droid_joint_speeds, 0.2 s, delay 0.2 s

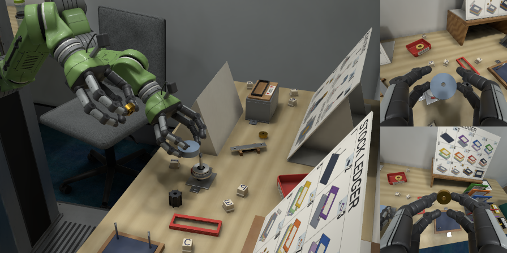R joints 23 -32 73 93 152 95 -139, 543 -391 310, 75 -31 -58, -18 -94 28, 22, tips 19 -18 147, 18 20 147, -18 13 145, -18 -13 144. L joints -40 11 22 71 152 59 -91, 618 -192 128, 72 -38 -57, -47 -89 0, 47, tips 18 32 146, 18 -31 147, -18 -33 147, -18 33 147. Torso joints 729. Base. Camera 896 -1098 741, -25 82 -51, 96 27 -3

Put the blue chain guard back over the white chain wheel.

[0.00, 0.00, 0.00, 0.00, 0.00, 0.00, 0.00, 0.94, 0.000, 0.000, 0.000, 0.000, 0.000, 0.000, 0.000, 0.006, -0.002, 0.000, -0.006, -0.002, 0.03, 0.04, -0.10, -0.10, 0.07, -0.20, 0.06, 0.62, 0.000, 0.000, 0.000, 0.000, 0.000, 0.000, 0.000, 0.000, 0.000, 0.000, 0.000, 0.000, 0.000, 0.000, 0.000, 0.00]
